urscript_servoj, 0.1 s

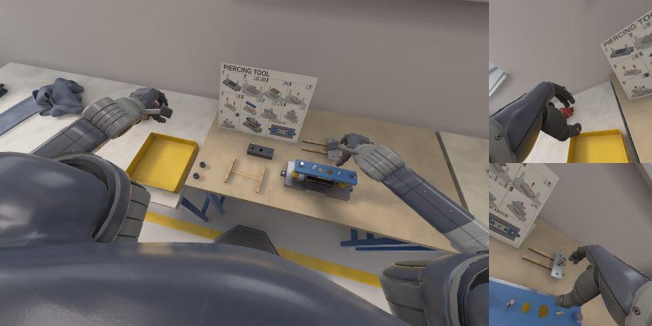R joints 71 67 -104 114 20 -64 68, 495 -260 170, 18 -3 -98, 97 -17 18, 80, tips 15 -1 125, 23 94 125, 7 94 125, -10 41 66, -21 39 59. L joints 103 76 -95 126 33 -54 55, 438 397 273, 32 11 -94, -89 -30 -34, 43, tips 15 -18 124, 24 -75 126, 6 -75 126, -10 -40 66, -21 -39 59. Torso joints 711. Base. Head 14 62. Camera 95 16 693, 45 12 -88, 24 -97 0
servoj([1.2436, 1.1689, -1.8214, 1.9963, 0.3496, -1.1193, 1.1884]) # right
rq_move(44) # right
set_thumb([0.015, -0.001, 0.125]) # right
set_index([0.023, 0.094, 0.125]) # right
set_middle([0.007, 0.094, 0.125]) # right
set_ring([-0.010, 0.041, 0.066]) # right
set_little([-0.021, 0.039, 0.059]) # right
servoj([1.7936, 1.3338, -1.6530, 2.1987, 0.5686, -0.9477, 0.9636]) # left
rq_move(141) # left
set_thumb([0.015, -0.018, 0.124]) # left
set_index([0.024, -0.075, 0.126]) # left
set_middle([0.006, -0.075, 0.126]) # left
set_ring([-0.010, -0.040, 0.066]) # left
set_little([-0.021, -0.039, 0.059]) # left
set_torso([0.711])
set_base([0.000, 0.000, 0.0000])
set_head([0.2475, 1.0818])

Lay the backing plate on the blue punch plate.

servoj([1.1524, 1.0852, -1.7669, 1.9333, 0.2263, -1.2738, 1.3632]) # right
rq_move(45) # right
set_ring([-0.010, 0.041, 0.065]) # right
servoj([1.7943, 1.3362, -1.6503, 2.1999, 0.5722, -0.9483, 0.9633]) # left
set_thumb([0.014, -0.017, 0.124]) # left
set_ring([-0.010, -0.040, 0.065]) # left
set_torso([0.710])
set_base([0.000, 0.000, 0.0002])
set_head([0.2473, 1.0800])
